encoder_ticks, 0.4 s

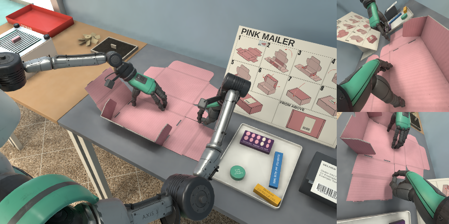R joints 68 27 -28 60 58 -95 -51, 626 -260 46, -13 -22 -97, 44 86 -26, 0, tips 33 78 95, 29 110 121, 5 40 64, -10 38 59, -22 37 54. L joints 93 22 -96 61 114 -49 -45, 628 15 15, 1 -2 -100, -31 95 -2, 96, tips 16 10 123, 21 -105 124, 4 -106 125, -13 -107 122, -28 -104 102. Torso joints 195. Base. Camera 29 -494 783, 57 40 -72, 53 -85 -5
2817,2354,1731,2731,2711,971,1473,0,33,78,95,29,110,121,5,40,64,-10,38,59,-22,37,54,3109,2303,960,2745,3349,1494,1537,96,16,10,123,21,-105,124,4,-106,125,-13,-107,122,-28,-104,102,195,0,0,2048

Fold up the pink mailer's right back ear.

2967,2259,1660,2436,2633,1022,1385,0,33,79,94,29,110,121,5,40,64,-10,38,58,-22,37,54,3104,2291,955,2729,3349,1486,1532,96,16,8,123,22,-106,124,4,-107,126,-13,-107,121,-28,-105,102,194,0,0,2048
